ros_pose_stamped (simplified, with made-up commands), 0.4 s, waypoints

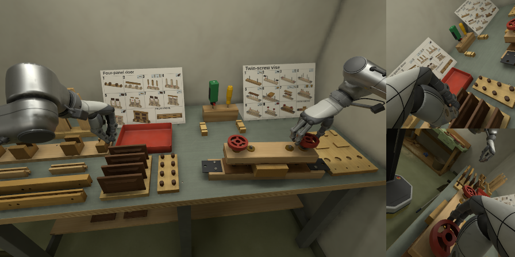R 644 -422 977, 2 1 -100, -15 99 0, 69, tips 12 8 134, 26 94 136, 7 92 136, -11 43 71. L 574 239 1052, 0 0 -100, -94 34 0, 0, tips 18 -45 134, 26 -55 135, 6 -53 135, -11 -45 65. Base. Head -1 37. Camera 143 -2 1414, 79 -2 -61, -2 -100 0
right_pose: {position: {x: 0.6436, y: -0.4224, z: 0.9767}, orientation: {x: -0.073, y: 0.997, z: 0.002, w: 0.012}}
right_gripper: {position: 0.0686}
right_thumb: {thumb_x: 0.0117, thumb_y: 0.0084, thumb_z: 0.1340}
right_index: {index_x: 0.0258, index_y: 0.0941, index_z: 0.1360}
right_middle: {middle_x: 0.0067, middle_y: 0.0924, middle_z: 0.1355}
right_ring: {ring_x: -0.0106, ring_y: 0.0434, ring_z: 0.0710}
left_pose: {position: {x: 0.5740, y: 0.2394, z: 1.0524}, orientation: {x: 0.574, y: -0.819, z: -0.001, w: 0.000}}
left_gripper: {position: 0.0000}
left_thumb: {thumb_x: 0.0176, thumb_y: -0.0448, thumb_z: 0.1336}
left_index: {index_x: 0.0257, index_y: -0.0552, index_z: 0.1353}
left_middle: {middle_x: 0.0062, middle_y: -0.0531, middle_z: 0.1348}
left_ring: {ring_x: -0.0110, ring_y: -0.0448, ring_z: 0.0653}
base: {forward: 0.0000, left: 0.0000, turn_left: 0.000}
head: {pan: -0.022, tilt: 0.650}

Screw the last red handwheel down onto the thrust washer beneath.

right_pose: {position: {x: 0.6421, y: -0.4232, z: 0.9764}, orientation: {x: 0.227, y: 0.974, z: -0.004, w: 0.005}}
right_gripper: {position: 0.0667}
right_thumb: {thumb_x: 0.0116, thumb_y: 0.0082, thumb_z: 0.1340}
right_index: {index_x: 0.0258, index_y: 0.0927, index_z: 0.1360}
right_middle: {middle_x: 0.0067, middle_y: 0.0908, middle_z: 0.1355}
right_ring: {ring_x: -0.0106, ring_y: 0.0437, ring_z: 0.0703}
left_pose: {position: {x: 0.5727, y: 0.2391, z: 1.0532}, orientation: {x: 0.574, y: -0.819, z: 0.000, w: 0.000}}
left_thumb: {thumb_x: 0.0180, thumb_y: -0.0477, thumb_z: 0.1326}
left_index: {index_x: 0.0251, index_y: -0.0534, index_z: 0.1344}
left_middle: {middle_x: 0.0061, middle_y: -0.0532, middle_z: 0.1343}
left_ring: {ring_x: -0.0110, ring_y: -0.0451, ring_z: 0.0653}
head: {pan: -0.025, tilt: 0.650}
